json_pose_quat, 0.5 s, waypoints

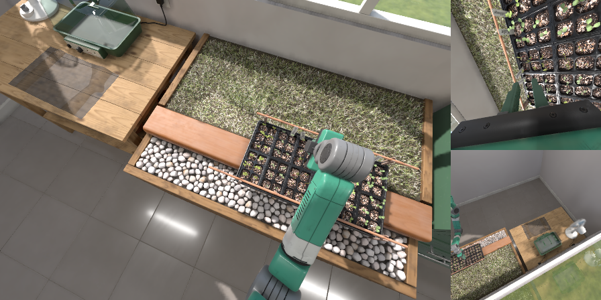R 560 -159 182, 51 -1 -86, -86 1 -51, 25. Base. Camera 252 20 725, 34 13 -93, 37 -93 0
{"arm": {"position": [0.560, -0.159, 0.182], "rotation": [0.184, -0.679, 0.686, -0.187], "gripper": 0.025}, "base": [0.000, 0.000, 0.000]}

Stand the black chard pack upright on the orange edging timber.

{"arm": {"position": [0.560, -0.159, 0.181]}, "base": [0.000, -0.023, 0.000]}
